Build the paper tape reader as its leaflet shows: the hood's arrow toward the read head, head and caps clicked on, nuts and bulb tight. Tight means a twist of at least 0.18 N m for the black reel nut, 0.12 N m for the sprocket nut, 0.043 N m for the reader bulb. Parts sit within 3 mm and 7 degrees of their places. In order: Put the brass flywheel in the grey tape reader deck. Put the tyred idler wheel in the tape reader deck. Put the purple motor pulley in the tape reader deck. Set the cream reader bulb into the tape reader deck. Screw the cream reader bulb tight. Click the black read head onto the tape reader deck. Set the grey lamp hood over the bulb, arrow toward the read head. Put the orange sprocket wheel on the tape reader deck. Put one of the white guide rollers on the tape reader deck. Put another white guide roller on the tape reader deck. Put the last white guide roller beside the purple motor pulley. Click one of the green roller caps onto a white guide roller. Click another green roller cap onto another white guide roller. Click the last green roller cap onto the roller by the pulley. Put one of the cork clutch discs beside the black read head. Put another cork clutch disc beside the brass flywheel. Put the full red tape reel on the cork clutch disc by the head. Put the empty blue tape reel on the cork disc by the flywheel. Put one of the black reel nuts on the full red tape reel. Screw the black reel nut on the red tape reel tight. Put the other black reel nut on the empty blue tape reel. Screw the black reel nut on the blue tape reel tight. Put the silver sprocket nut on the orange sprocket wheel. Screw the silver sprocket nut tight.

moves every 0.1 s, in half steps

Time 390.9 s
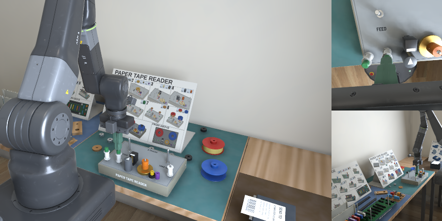C526 R461634449500600500591500458000e443485440

hold
R501504498
R501510498
R498512499
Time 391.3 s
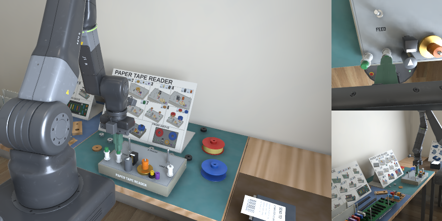C526 R461634448500600500591500458000e443486441

R498512499
R498518499
R501522498
hold
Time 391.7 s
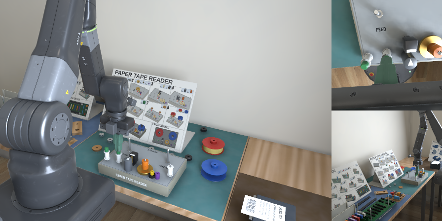C526 R461635448500600500591500458000e443486442

R498520499
hold
hold
R498506499
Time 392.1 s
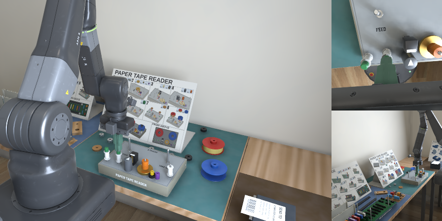C526 R461635448500600500591500458000e443486442

R498490499
R500464500500498500500
R499436504500492500500
R497414523497478501500
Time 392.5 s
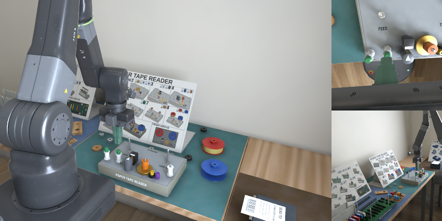C526 R461626449500600500592500462000e441480433

R495404550493464501529
R493414577488448502500
R491432598486436503500
R492444611485430500500
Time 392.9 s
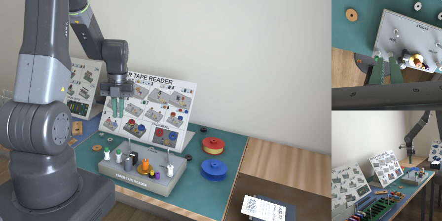C526 R460610464500600493600500495011e436474423

R493448614486428499500
R494450612486428497500
R494448612485428494500
R496448613486428492500
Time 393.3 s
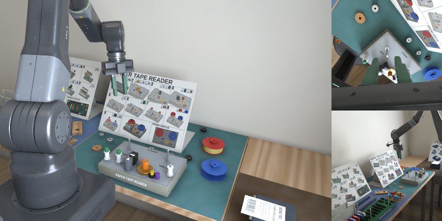C526 R458597492511598483585500553029e432479433

R496448613488428491500
R498448613491428490500
R497448615492428488500
R496450617494430487500
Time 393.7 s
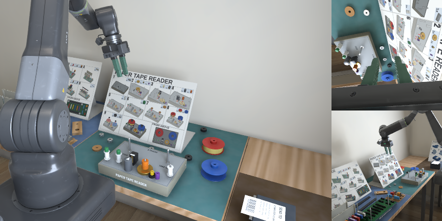C526 R458586517528595485546500589029e428486444

R495454619497432486500
R495458621497434486500
R494466623499438487500
R492476622501444487500
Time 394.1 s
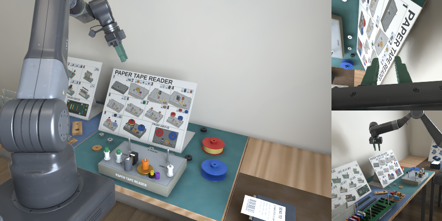C526 R456578544541591499500501600029e424496455

R490484621502448490500
R490494617504454491500
R490504612506462491500
R486524600505468493500
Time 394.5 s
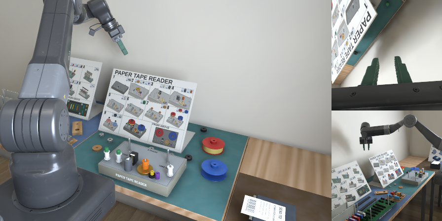C526 R454577566545589512472501596029e421511468

R484544584503476497500
R483562558503486499500
R484576535
R487578521
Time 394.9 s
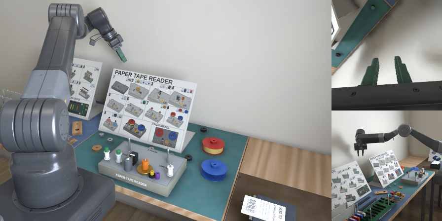C526 R450592580544588518461501592029e419529478

R493578517501500503500
R499576514
R503576510499502502500
R507574505
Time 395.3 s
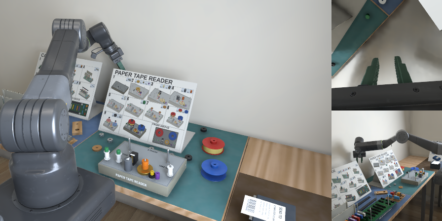C526 R449608584543588517462501592029e418541482

R508574501502500501500
R512570496503500499500
R514566493503500497500
R516564487503498493500
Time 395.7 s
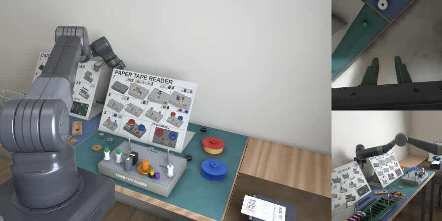C526 R452622584544588519462500592029e419547484

R517558483504498491500
R516554481504500491500
R514550480504502491500
R513546479504504489500
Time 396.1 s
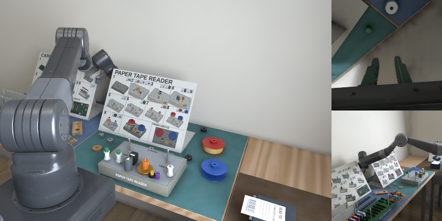C526 R455635580550584521462500592029e420549484

R511544478506504490500
R509540478506502491500
R509534478504502491500
R509530478503502493500
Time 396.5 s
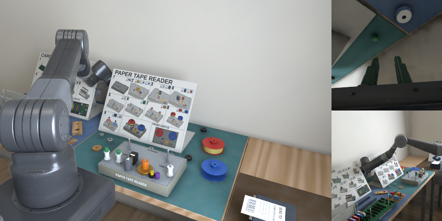C526 R457644576557579522464500593029e419550484

R508528480503502493500
R507526481503502493500
R507526481502502494500
R507522483501502496500
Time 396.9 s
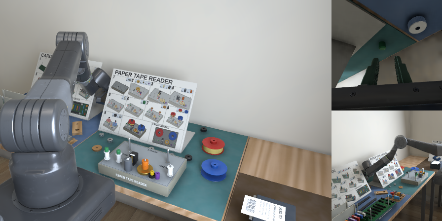C526 R459651572561576523465500594029e419552485

R506520485501502496500
R502510490
R500502494
hold
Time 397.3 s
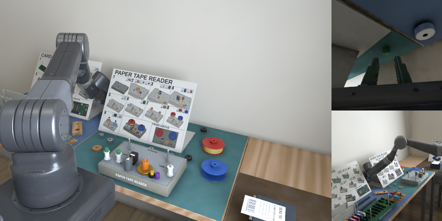C526 R459653571563575523466500594029e419553485

hold
hold
hold
R503496497
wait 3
R500506500
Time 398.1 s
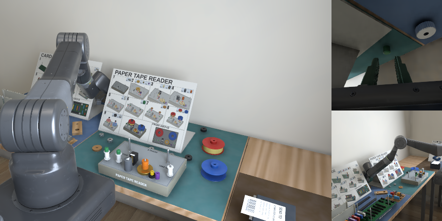C526 R459653570563575523466500594029e419553485

R500516500501498498500
R500522500
R501518498
R501510498
